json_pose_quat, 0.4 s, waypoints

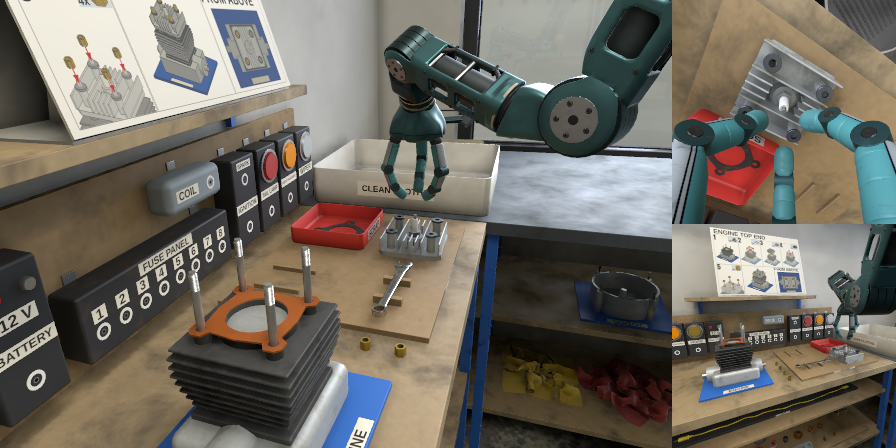R 486 -104 964, 0 0 -100, -33 94 0, 32, tips 0 -24 152, 21 12 153, -21 12 153. Base. Camera 81 627 1231, 58 -72 -37, -79 -62 -4
{"arm": {"position": [0.486, -0.104, 0.964], "rotation": [0.001, -0.166, 0.986, -0.001], "gripper": 0.032, "thumb": [0.000, -0.024, 0.152], "index": [0.021, 0.012, 0.153], "middle": [-0.021, 0.012, 0.153]}, "base": [0.000, 0.000, 0.000]}

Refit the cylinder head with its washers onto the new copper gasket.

{"arm": {"position": [0.486, -0.104, 0.902], "gripper": 0.033, "thumb": [0.000, -0.024, 0.153], "index": [0.022, 0.013, 0.153]}}
